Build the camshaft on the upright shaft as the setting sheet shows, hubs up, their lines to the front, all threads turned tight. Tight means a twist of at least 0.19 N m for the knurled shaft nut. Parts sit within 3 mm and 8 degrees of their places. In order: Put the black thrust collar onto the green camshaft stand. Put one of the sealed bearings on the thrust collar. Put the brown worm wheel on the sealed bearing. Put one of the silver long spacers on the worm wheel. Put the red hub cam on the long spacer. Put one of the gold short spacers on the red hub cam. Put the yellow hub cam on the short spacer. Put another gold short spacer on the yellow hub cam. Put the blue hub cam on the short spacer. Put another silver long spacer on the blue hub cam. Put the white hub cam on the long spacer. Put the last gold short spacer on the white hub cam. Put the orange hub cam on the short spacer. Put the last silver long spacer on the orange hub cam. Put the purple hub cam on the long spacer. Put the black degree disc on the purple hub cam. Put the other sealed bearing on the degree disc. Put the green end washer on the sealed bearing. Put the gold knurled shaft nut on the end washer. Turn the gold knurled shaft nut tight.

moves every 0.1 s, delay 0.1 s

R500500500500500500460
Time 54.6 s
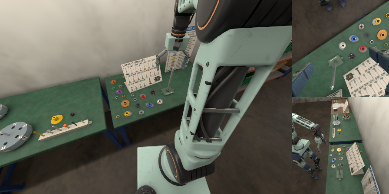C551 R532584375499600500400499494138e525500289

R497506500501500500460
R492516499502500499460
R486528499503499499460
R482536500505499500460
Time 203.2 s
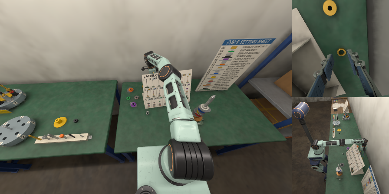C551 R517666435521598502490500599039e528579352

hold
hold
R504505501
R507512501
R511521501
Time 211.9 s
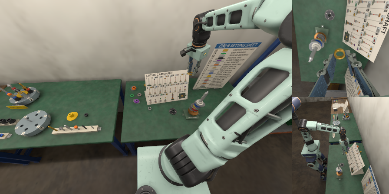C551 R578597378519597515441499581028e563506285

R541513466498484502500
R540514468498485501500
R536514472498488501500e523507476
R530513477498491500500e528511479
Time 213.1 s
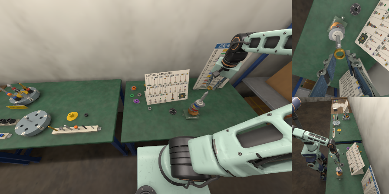C551 R600608361513598516423500563028e578510268

R502519500
R500518500
R499515500
R499512500
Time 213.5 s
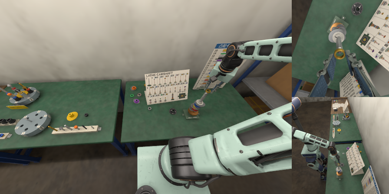C551 R600615361513598516423500563028e580512269

R500510500
R500510500
R500515500
R500521500
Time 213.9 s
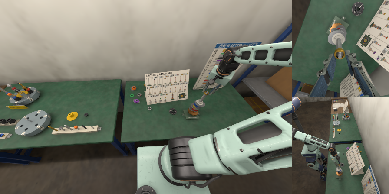C551 R600620361513598516423500563028e582514271

R500525500
R500527500
R499528500
R499527500
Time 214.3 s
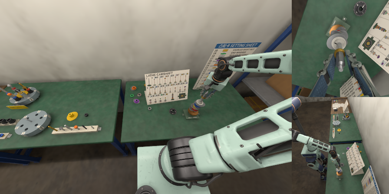C551 R600633361513598516423500564028e586517275

R500524500
R500519500
R499512500
R499507500
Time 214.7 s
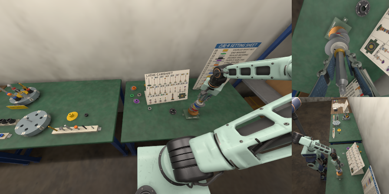C551 R600640361513598516423500564028e589520278

R500504500
R500502500500500500522
hold
hold
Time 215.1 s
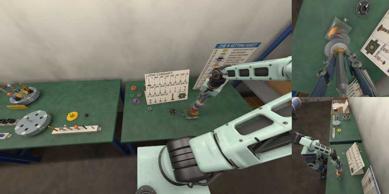C551 R600641361513598516423500563042e589520279

hold
hold
hold
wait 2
R498489499500500500506
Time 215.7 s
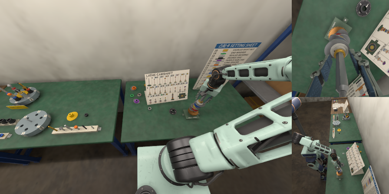C551 R600641361513598516423500564050e589521279

R496477496
R492470490
R486471484
R471483481e473478485
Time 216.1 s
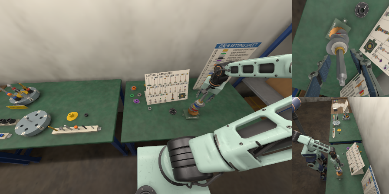C551 R596629357513598516423500563056e582514272

R458497481499500501500e471480494
R450505488
R448506495499500501500
R447506502498500502500
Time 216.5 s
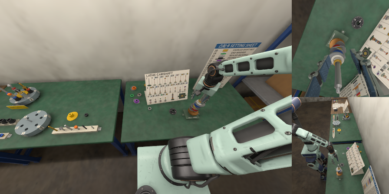C551 R579630351513598516423500564056e570506272

R448506507
R449506512498499502500
R449505515498499502500
R449505517498500503500
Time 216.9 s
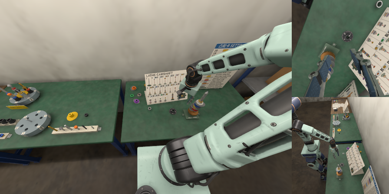C551 R557632355512598513423501563056e566506283

R450505519
R451506521499500502500
R452506523499500502500
R454507524
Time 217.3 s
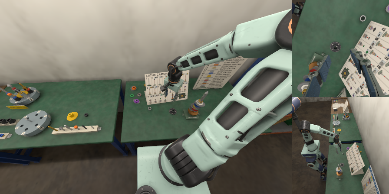C551 R535634363509599511423500563056e564511299

R455507525500500501500
R454507527500500501500
R456508529
R457509530501498500500
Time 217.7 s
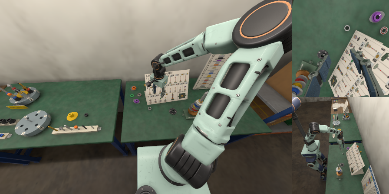C551 R515637374508599509423501564056e557520316

R458510530503497499500
R459511531505496497500
R460511532507495496500
R462512534508493495500
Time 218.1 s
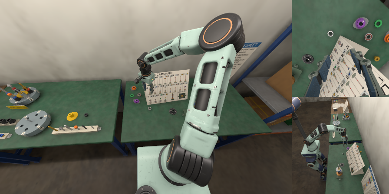C551 R495643389512598515419501559056e544529330

R462514535509493495500
R464516535509493495500
R465517536510492495500
R468519537511491496500
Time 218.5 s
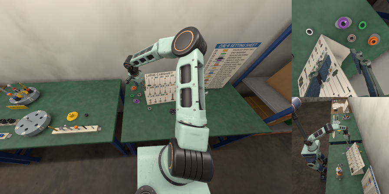C551 R479650404518594528414501550056e528540339

R469521538511491496500
R472523538510492496500
R473526538510492496500
R478529538510493497500
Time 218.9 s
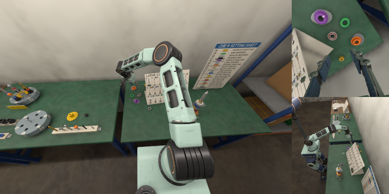C551 R466660420520588542408501540056e513554345

R482532536509493498500
R488531531507494498500
R493529526506495499500
R498522518504496500500
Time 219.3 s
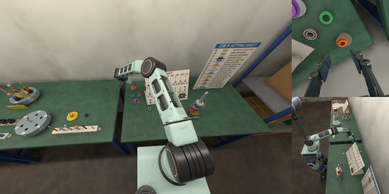C551 R459673434519583552406501533056e503571347

R501515511503497500500
R501507506
hold
hold
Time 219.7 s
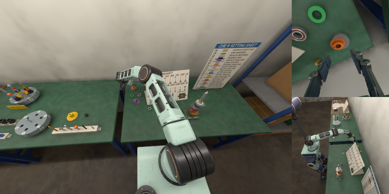C551 R459678437518582555405500531056e502575347

hold
R501500500
R501501500
R502506502
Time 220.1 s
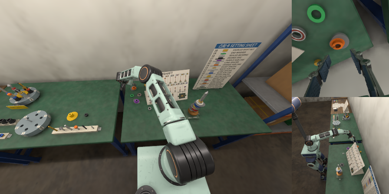C551 R460678437517582555405500531056e503575347

R503513504
R504520507
R505524510
R505521509
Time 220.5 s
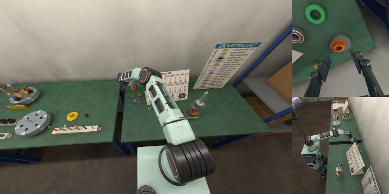C551 R461684439518582554405500531056e502583348

R503515506
R502508504
R501505502
R500502501
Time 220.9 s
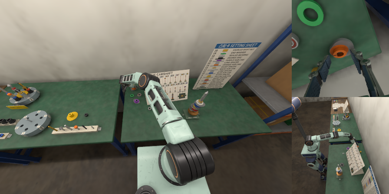C551 R462690442517582555405500531056e501588347

hold
hold
R500500501500500500460
R500500501500500500460
R500501500500500500460
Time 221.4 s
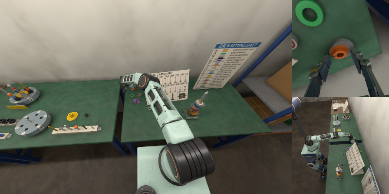C551 R462690442517582555405500531052e501588347

R500501499500500500460
R500501499500500500464
hold
hold
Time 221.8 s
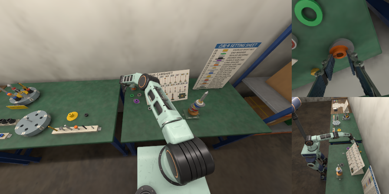C551 R462690442517582555405500530035e501588347

hold
R500493499
R500484499
R500470497
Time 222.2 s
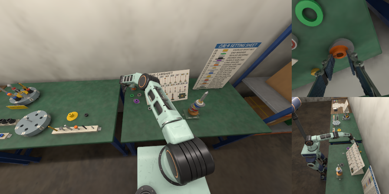C551 R462688441517582555405500530035e502585347

R499463490
R498459479
R498459468499501500500
R502463462498504500500
